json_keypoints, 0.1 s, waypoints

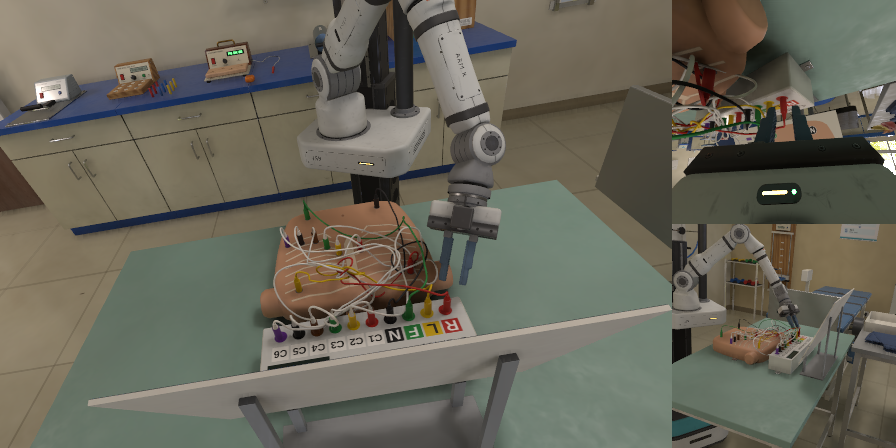R 543 422 894, 70 1 -71, -1 100 0, 22. Base. Camera 992 486 1374, -67 -41 -62, -42 90 -14
{"arm": {"points": [458.4, 421.7, 979.6, 543.1, 401.4, 894.5, 542.7, 443.3, 894.5]}, "base": [0.0, 0.0, 0.000]}

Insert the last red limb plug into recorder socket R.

{"arm": {"points": [411.9, 420.6, 1051.7, 496.2, 401.1, 966.0, 495.6, 443.0, 966.1]}, "base": [-1.1, 0.0, 0.001]}
